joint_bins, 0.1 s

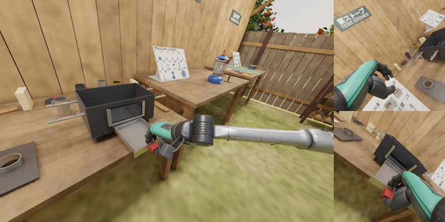R joints 131 61 -113 122 -126 37 -129, 600 -108 71, 21 13 -97, 83 50 24, 25, tips 15 25 124, 21 65 126, 4 65 125, -13 65 122, -29 62 109. L joints 37 58 51 126 72 -95 10, 479 435 322, 48 -1 -88, -88 0 -48, 20, tips 15 -30 124, 24 -64 125, 6 -65 125, -10 -41 66, -21 -39 60. Torso joints 48. Base. Head -17 6. Camera 287 -27 413, 82 -30 -50, -27 -95 13

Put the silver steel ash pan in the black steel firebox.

128 126 128 126 129 128 127 27 128 128 128 128 128 128 128 128 128 128 128 128 128 128 128 128 128 128 128 128 128 128 53 128 128 128 128 128 128 128 128 128 128 128 128 128 128 128 128 128 128 128 128 128
